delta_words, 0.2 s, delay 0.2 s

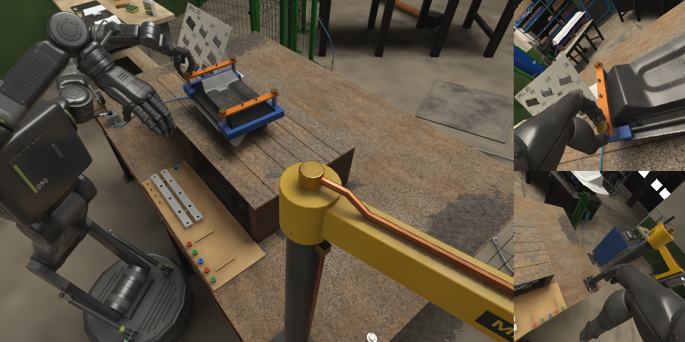R -273 451 596, 0 100 0, 94 0 -33, 96, tips 15 -12 123, 21 106 124, 4 106 125, -13 107 122, -28 104 102. L -336 696 1242, 0 100 0, -66 0 -75, 18, tips 16 -29 124, 23 -63 125, 6 -62 125, -10 -43 56, -22 -42 51. Base. Camera 1090, -4 73 69, 100 5 0

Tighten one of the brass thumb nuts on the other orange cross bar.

R right 0 tipaway 0 L left 1 cw 16 close 15t499481494i499509497m500509497r500499500l501501501 B500500500
